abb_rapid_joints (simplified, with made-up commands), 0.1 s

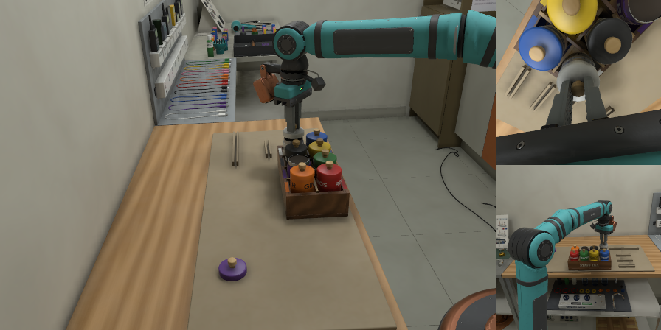R joints 9 8 86 0 86 10, 730 -110 1001, 0 0 -100, 33 94 0, 16. Camera 497 961 1466, 29 -84 -47, -95 -30 -5
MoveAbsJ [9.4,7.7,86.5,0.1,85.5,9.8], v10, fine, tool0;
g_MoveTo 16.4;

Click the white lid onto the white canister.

MoveAbsJ [9.3,7.7,86.9,0.1,85.1,9.9], v20, fine, tool0;
g_MoveTo 0.0;
